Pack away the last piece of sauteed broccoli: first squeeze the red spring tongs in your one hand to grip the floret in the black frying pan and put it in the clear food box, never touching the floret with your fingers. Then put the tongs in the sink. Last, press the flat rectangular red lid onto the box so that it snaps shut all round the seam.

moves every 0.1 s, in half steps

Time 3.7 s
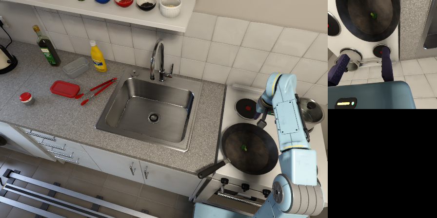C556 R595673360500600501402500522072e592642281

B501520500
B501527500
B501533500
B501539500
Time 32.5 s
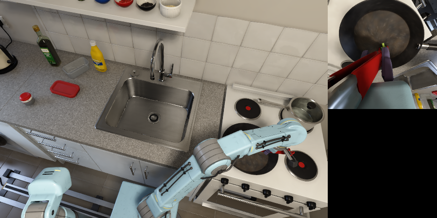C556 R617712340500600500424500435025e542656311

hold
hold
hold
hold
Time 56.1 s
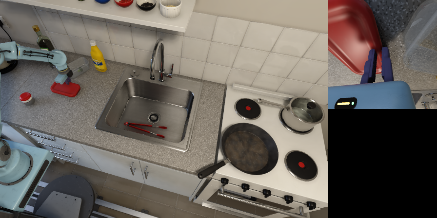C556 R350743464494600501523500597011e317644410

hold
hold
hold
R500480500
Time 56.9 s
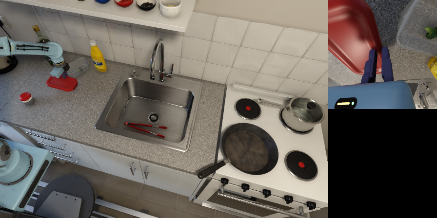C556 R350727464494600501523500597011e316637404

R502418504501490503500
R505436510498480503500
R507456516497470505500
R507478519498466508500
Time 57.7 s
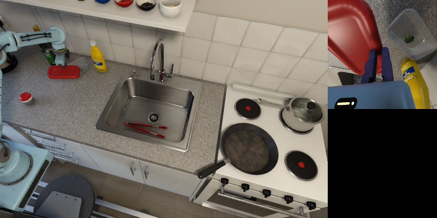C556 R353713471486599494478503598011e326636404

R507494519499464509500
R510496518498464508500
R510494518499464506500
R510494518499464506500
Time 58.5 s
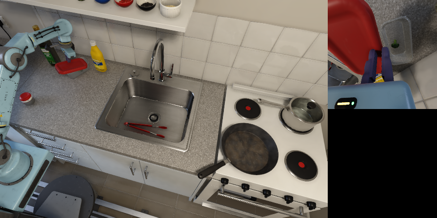C556 R356710478482597483432501574011e338648411

R504498509500484504500
R501498506499492502500
hold
hold
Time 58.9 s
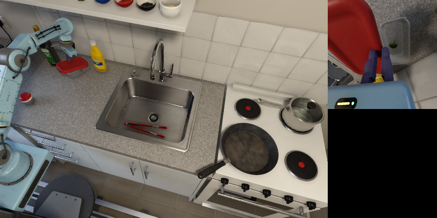C556 R356710479482597481428500570011e339651412

hold
R494508513503500495500
R485516528506500487500
R476524544508498479500
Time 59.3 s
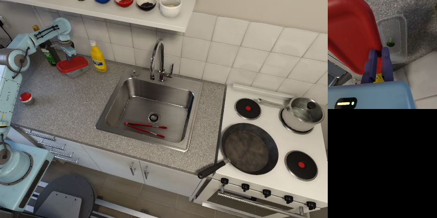C556 R354712483488598484428503570011e337653414

R470528552510498476500
R467530557512500472500
R467532562513500471500
R471532555511498474500
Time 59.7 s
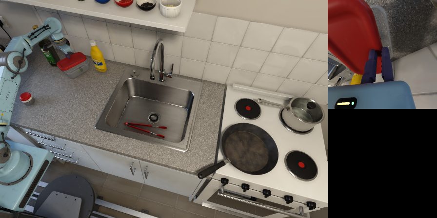C556 R347719496508599493429511570011e328662419

R478534543510500480500
R488534523506500490500
R496534507502500497500
R502532501
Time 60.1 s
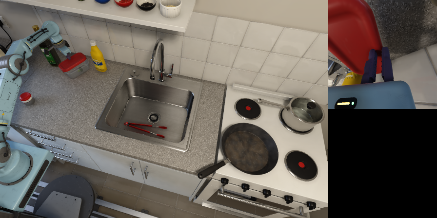C556 R345727500515599496430514570011e325669422

R503524499
R507512500
R513504501
R518500502
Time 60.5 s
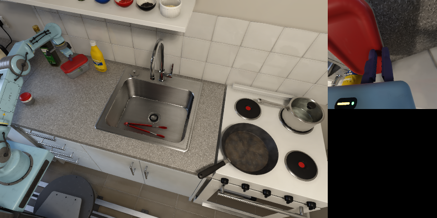C556 R347729500515599496430514570011e325671422

R516500500
R511500502499500502500
R504502500
R503504499496500502500
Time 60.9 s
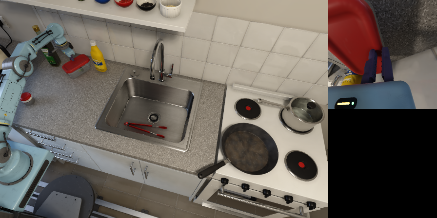C556 R349729500514599495430514570011e328672423

R501502498496500502500
R502504501496500502500
R502502501498500503500
R502502501498500503500
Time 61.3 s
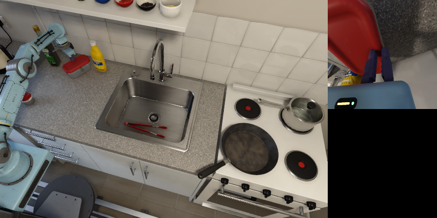C556 R350730500512599493430514570011e330676424

R501504498496500502500
R501504498496500502500
R502502501498500503500
R503502499
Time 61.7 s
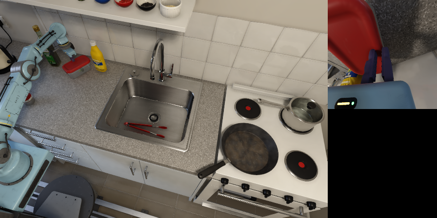C556 R350730500510599491429514570011e332681425

R503502499501500503500
R501498498
R504498498502500501500
R502500497503500502500
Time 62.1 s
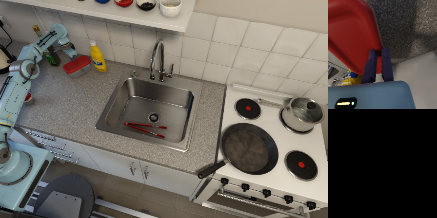C556 R351730500508599492429512570011e332678424

hold
R501498498502500504500
R502500501502500504500
R503498499504500505500
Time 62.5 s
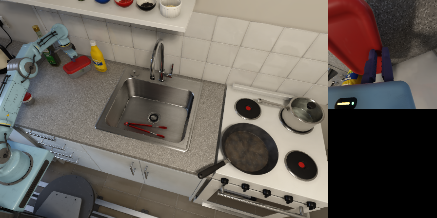C556 R351730500506600494429508570011e332675423

R501498498505500503500
R501500498505500503500
R501500498504500505500
R503500499504500505500
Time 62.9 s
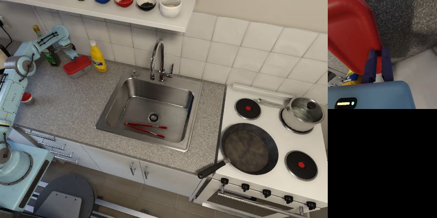C556 R351730499502600497429503570011e332670422

hold
R501500498503500502500
R501500498504500505500
hold
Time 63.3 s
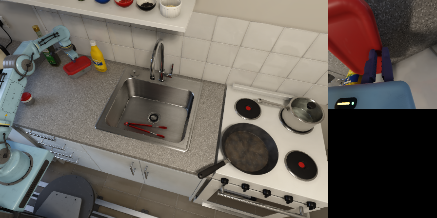C556 R351730499500600500429500570011e333668421

hold
R499500502
hold
hold
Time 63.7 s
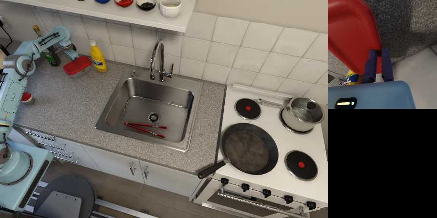C556 R351730499500600500429500570011e333668421

R500500500500500500510
R500500500500500500507
hold
hold
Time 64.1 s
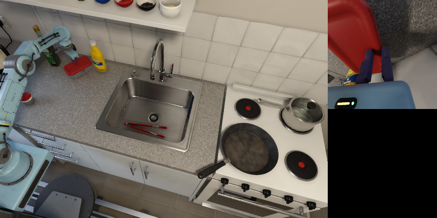C556 R351730499500600500429500570018e333668421

R501498498
R506486494503500499500
R512474488506500499500
R524478477508500498500
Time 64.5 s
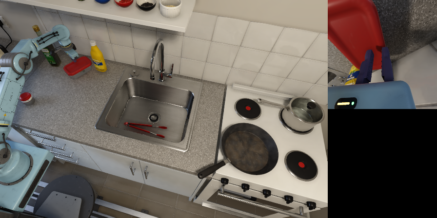C556 R353727497500600503429498570018e333663419

R533494466512500496500
R528508470511500497500
R516514482506500499500
R509520494503500499500
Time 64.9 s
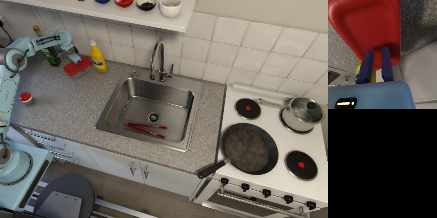C556 R358729492502600509428495570018e334653414

R504518498
R500512500
R500512500
R500512500
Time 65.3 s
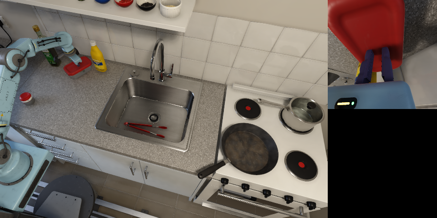C556 R359731492502599510428495570018e334653414

R500516500
R500518500
R500520500
R499524502
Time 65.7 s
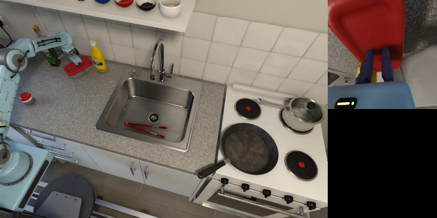C556 R359731492502599510428495570018e334653415

R499528502
hold
hold
R500508500
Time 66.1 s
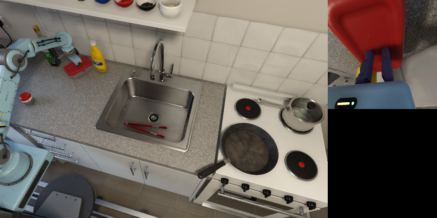C556 R359731492503600509428496570017e334654415

R500486500
R498456499
R496430491499500502512
R488430469495500504500
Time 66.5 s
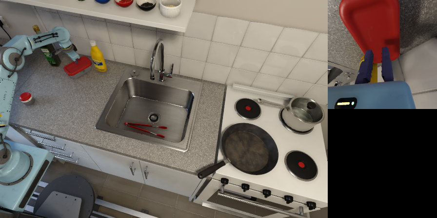C556 R358721490502600508428495570022e334650412

R479438447489500507525
R471440428485500509500
R466446421485498509514e479436454
R468452422485498509500
